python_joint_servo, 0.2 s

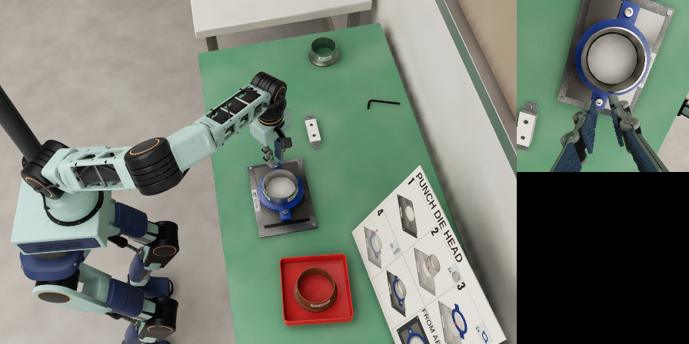R joints 31 58 70 94 -58 71 -77, 546 112 115, 0 0 -100, -78 -62 0, 21. Torso joints 339. Base. Camera 561 -768 1446, -4 53 -85, 100 -5 -8
arm.servo_j([0.542, 1.020, 1.222, 1.638, -1.007, 1.240, -1.346])
arm.gripper.move(0.021)
torso.move(0.339)
base.move(0.000, 0.000, 0.000)

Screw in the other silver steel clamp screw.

arm.servo_j([0.533, 1.077, 1.249, 1.641, -1.066, 1.250, -1.677])
